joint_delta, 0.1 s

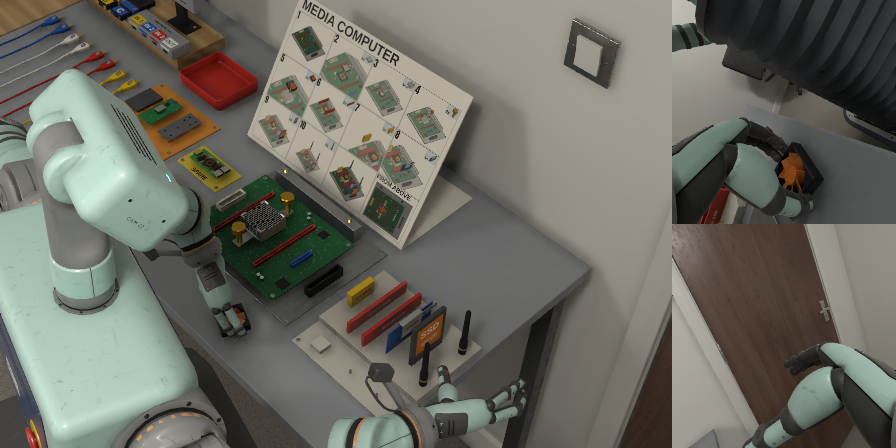R joints 1 14 -12 143 11 -72 111, 439 -177 257, 72 60 -34, 67 -74 11, 81, tips 13 -10 103, 18 89 104, 3 90 105. L joints -6 68 -27 126 93 -52 -61, 267 247 16, 27 -3 -96, 10 99 0, 49, tips 13 -7 104, 18 -68 105, 3 -70 105. Torso joints 290. Base. Camera -85 -733 1306, 34 61 -72, 88 -48 1

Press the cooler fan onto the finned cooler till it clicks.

L500500500500500500500484t500501500i500500501m500505500 B500500500
